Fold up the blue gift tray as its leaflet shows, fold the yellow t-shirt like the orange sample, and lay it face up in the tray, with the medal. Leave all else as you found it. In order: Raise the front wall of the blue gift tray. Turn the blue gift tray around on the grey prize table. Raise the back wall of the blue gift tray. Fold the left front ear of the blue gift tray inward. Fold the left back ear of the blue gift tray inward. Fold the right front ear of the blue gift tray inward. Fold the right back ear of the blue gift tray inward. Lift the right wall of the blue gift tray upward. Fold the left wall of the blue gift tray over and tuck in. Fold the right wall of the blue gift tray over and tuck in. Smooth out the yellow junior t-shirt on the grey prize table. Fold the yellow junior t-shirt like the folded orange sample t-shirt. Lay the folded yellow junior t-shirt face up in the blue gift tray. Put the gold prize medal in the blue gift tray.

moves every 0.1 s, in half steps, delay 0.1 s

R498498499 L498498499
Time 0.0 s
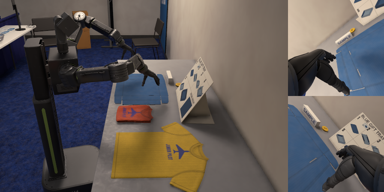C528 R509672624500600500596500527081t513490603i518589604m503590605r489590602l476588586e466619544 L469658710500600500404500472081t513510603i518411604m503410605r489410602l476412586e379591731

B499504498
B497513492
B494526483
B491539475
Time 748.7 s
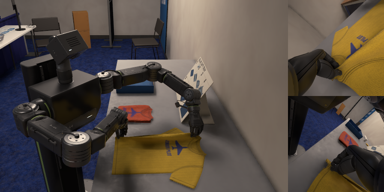C528 R467689505500600500498500600000t513532605i518543606m502542605r490538603l477540592e442635414 L560689507500600500488500599000t513469605i518457606m506457606r489461602l477460592e511635586

R496474476 L498472477
R496474476 L496472476
R498472477 L499472476
R498474477 L498474477
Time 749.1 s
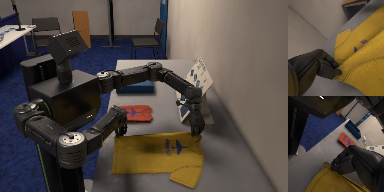C528 R467684501500600500498500600000t513532605i518543606m502542605r490538603l477540592e439633411 L560684503500600500488500599000t513469605i518457606m506457606r489461602l477460592e513634584

R497482485e492488494 L497482485
hold
R497498497 L497494497
hold
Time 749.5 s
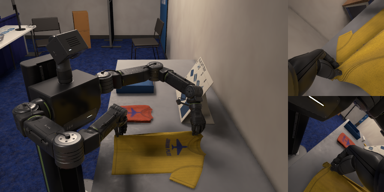C528 R467681499500600500498500600000t513532605i518543606m502542605r490538603l477540592e437631409 L560682501500600500488500599000t513469605i518457606m506457606r489461602l477460592e514633582

hold
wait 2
R497488487 L497488487
R499478476 L499478476
R498472465 L498470465
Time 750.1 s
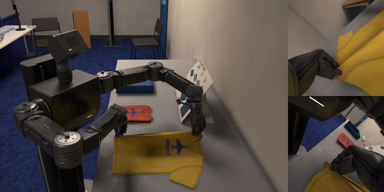C528 R467681498500600500498500600000t513532605i518543606m502542605r490538603l477540592e437631409 L560681500500600500488500599000t513469605i518457606m506457606r489461602l477460592e514633582

R497470463 L498468462
R497470463 L498468462
R498470465 L499470463
R498470465 L498468465500498500500
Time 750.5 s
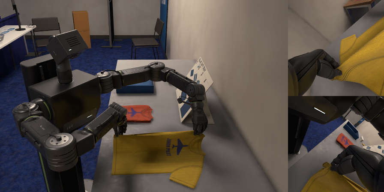C528 R467676491500600500498500600000t513532605i518543606m502542605r490538603l477540592e432630405 L561676493500600500488500599000t513469605i518457606m506457606r489461602l477460592e516631577

R498470465 L498468465
R497470463 L497468463e510484469
R497468463 L498468462e510482466
R498468462 L498468462e511480462
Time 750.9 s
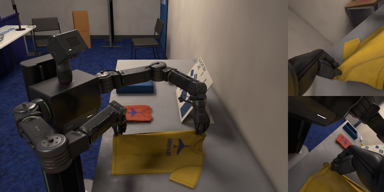C528 R467670485500600500498500600000t513532605i518543606m502542605r490538603l477540592e428629401 L561670487500600500487500599000t513469605i518457606m506457606r489461602l477460592e518629572

R499468463e479486488 L499468463
R499470463 L498468462
R497470463 L497468463
R497470463 L497468463
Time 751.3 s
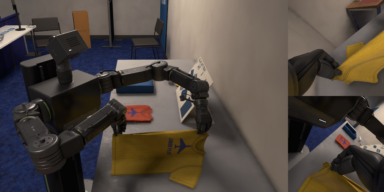C528 R468665478500600500498500600000t513532605i518543606m502542605r490538603l477540592e424626399 L561665481500600500487500599000t513469605i518457606m506457606r489461602l477460592e519626567

R497470463498500499500 L497468463
R498470465 L499468463
R497470466 L500470466
R496480476 L498478475
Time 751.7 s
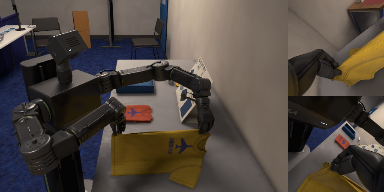C528 R468660472501600500498500600000t513532605i518543606m502542605r490538603l477540592e420625396 L561660474500600500487500599000t513469605i518457606m506457606r489461602l477460592e521623561

hold
R497496497
hold
hold
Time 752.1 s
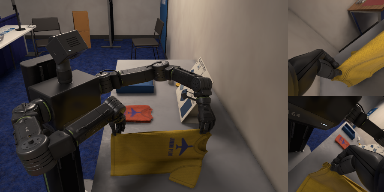C528 R468658470500600500498500600000t512532605i518543606m502542605r490538603l477540592e418625395 L561658472500600500487500599000t513469605i518457606m506457606r489461602l477460592e521622558

hold
hold
hold
hold
